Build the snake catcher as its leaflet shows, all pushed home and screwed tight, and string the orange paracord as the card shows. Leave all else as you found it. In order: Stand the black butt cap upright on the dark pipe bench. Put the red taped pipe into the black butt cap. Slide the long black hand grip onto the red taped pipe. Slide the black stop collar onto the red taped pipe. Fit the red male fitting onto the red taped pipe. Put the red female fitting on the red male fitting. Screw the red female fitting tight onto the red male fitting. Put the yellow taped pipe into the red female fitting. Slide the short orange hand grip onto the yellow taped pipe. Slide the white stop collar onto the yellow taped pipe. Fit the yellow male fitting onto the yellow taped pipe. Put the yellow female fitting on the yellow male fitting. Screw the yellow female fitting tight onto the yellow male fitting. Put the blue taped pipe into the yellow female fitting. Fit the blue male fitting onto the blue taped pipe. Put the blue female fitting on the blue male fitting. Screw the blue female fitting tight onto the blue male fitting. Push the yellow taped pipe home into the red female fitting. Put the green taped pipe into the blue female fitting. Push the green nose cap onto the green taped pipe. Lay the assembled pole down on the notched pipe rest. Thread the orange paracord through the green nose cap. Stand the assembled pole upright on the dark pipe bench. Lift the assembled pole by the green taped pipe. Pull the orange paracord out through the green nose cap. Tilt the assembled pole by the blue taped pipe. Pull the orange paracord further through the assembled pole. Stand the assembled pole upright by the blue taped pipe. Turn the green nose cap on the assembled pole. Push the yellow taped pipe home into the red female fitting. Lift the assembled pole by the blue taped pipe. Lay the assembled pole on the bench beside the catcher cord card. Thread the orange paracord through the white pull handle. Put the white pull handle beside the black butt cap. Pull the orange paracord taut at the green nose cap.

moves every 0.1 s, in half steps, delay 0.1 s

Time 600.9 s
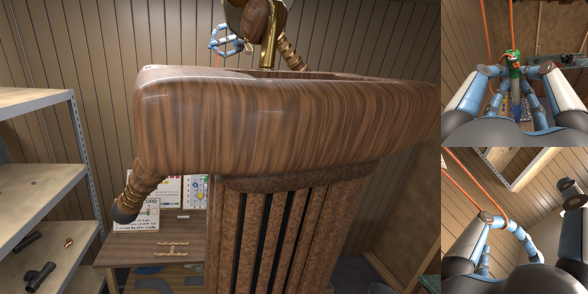C523 R489485522407534490466406496000t500493663i615500677m500507663r385500677e627535524 L495612518600497505502433426025t500523677i522496677m503478677r477503677e414642414

R498524495
R498534496501500497500e501520502
R498542496e504524500
R498548495e506530499
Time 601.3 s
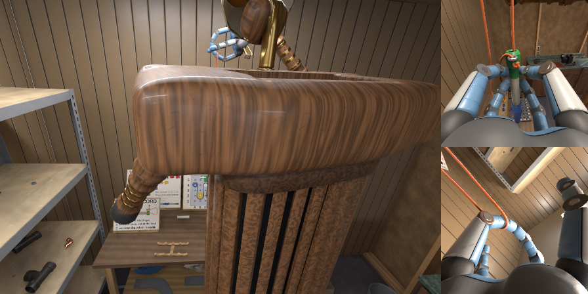C523 R489491522407535490465406496000t500493663i615500677m500507663r385500677e628539524 L495612518600497505502433426025t500523677i522496677m503478677r477503677e414642414

R498552495501500497500
R498552495
R498552495500500496500
R498550495e504530500
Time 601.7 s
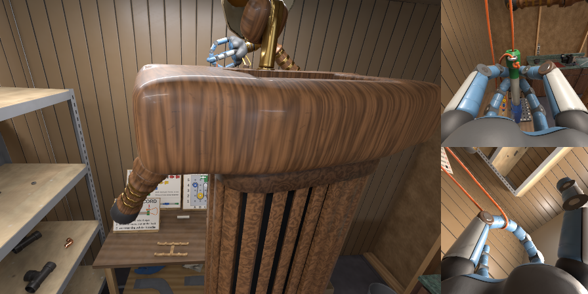C523 R488504521407536490464407496000t500493663i615500677m500507663r385500677e631548523 L495612518600497505502433426025t500523677i522496677m503478677r477503677e414642414

R496552495e505532498 Le499494507
R498552495501498497500e505536498
R498552496500498496500 Le496494506
R498550496500500496500
